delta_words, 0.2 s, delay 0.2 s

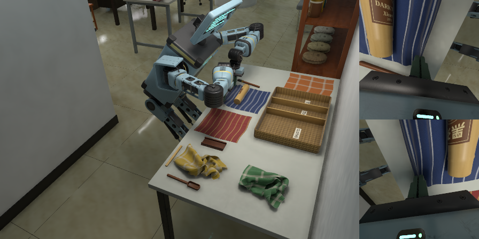R 201 1001 1527, -1 100 0, 88 0 -47, 2. L 294 1000 1695, 0 100 0, -88 0 47, 2. Base. Camera 1825, -4 60 80, 100 7 0

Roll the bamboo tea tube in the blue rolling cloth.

R right 16 up 40 near 8 tipaway 0 close 2 L right 16 up 39 near 8 tipaway 0 close 2
